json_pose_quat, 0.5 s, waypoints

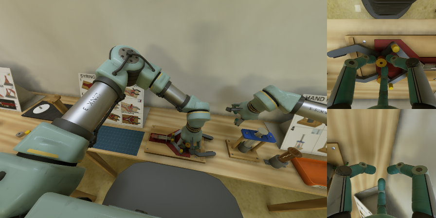R 572 -324 120, 44 -8 -89, 80 -42 43, 29, tips 0 -22 133, 19 11 132, -19 11 133. L 390 -62 57, -1 0 -100, -50 87 0, 26, tips 0 21 145, 17 -14 145, -20 -3 145. Base. Camera 107 12 579, 70 12 -71, 17 -98 0
{"right": {"position": [0.572, -0.324, 0.120], "rotation": [0.156, 0.824, 0.517, 0.170], "gripper": 0.029, "thumb": [0.000, -0.022, 0.133], "index": [0.019, 0.011, 0.132], "middle": [-0.019, 0.011, 0.133]}, "left": {"position": [0.390, -0.062, 0.057], "rotation": [0.003, 0.256, -0.967, 0.000], "gripper": 0.026, "thumb": [0.000, 0.021, 0.145], "index": [0.017, -0.014, 0.145], "middle": [-0.020, -0.003, 0.145]}, "base": [0.000, 0.000, 0.000]}

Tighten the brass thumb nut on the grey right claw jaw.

{"right": {"rotation": [0.157, 0.824, 0.517, 0.170], "thumb": [0.000, -0.023, 0.132], "middle": [-0.019, 0.011, 0.132]}, "left": {"position": [0.384, -0.044, 0.110], "rotation": [-0.042, 0.255, -0.965, 0.047], "gripper": 0.032, "thumb": [0.000, 0.023, 0.146], "index": [0.020, -0.012, 0.146], "middle": [-0.022, -0.011, 0.146]}}
